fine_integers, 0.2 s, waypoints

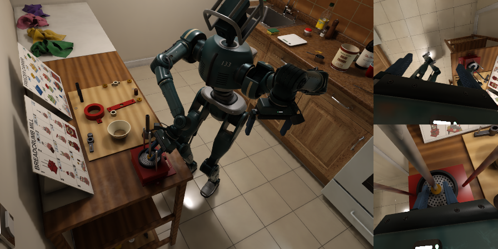R 602 60 102, 66 -24 -71, -34 -94 0, 36. L 438 432 433, 0 1 -100, 72 -69 0, 110. Base. Camera 1060 567 989, -57 -42 -71, -67 74 10
60194,5989,10215,27507,-4766,11235,3561,43831,43191,43271,-28842,-12332,-39,11000,0,0,0

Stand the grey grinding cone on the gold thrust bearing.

59036,6430,12053,27508,-4773,11241,3561,43790,43202,43285,-28842,-12331,-42,11000,-14,-4,-1
